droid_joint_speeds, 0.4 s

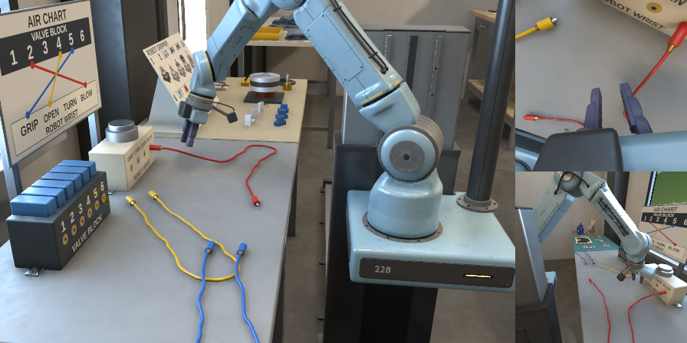R joints 106 35 -14 102 25 48 -103, -131 -510 96, 17 -26 -95, -82 -58 1, 25. Torso joints 479. Camera 1095 -186 524, -92 -11 -38, -12 99 0

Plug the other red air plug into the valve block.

[0.16, -0.16, 0.25, 0.34, -0.13, -0.01, -0.65, 0.59, 0.000]
